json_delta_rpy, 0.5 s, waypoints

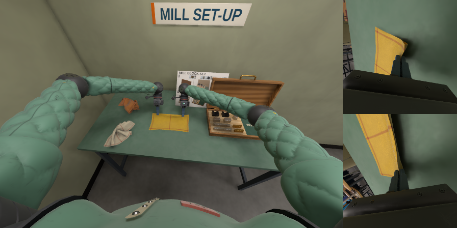R 768 -55 900, -51 0 -86, 86 0 -51, 2. L 774 150 900, -51 0 -86, 86 0 -51, 2. Base. Head 3 47. Camera 148 5 1590, 67 4 -74, 5 -100 0

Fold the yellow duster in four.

{"right": {"position": {"x": 17.2, "y": -0.4, "z": -15.6}, "rotation": {"roll": -0.1, "pitch": 4.1, "yaw": 0.0}, "grip": 0.00}, "left": {"position": {"x": 16.1, "y": 1.0, "z": -15.8}, "rotation": {"roll": -0.1, "pitch": 3.9, "yaw": -0.5}, "grip": 0.00}, "base": {"forward": 0.0, "left": 0.2, "turn_left": 0.0}, "head": {"pan": 0.2, "tilt": -0.2}}
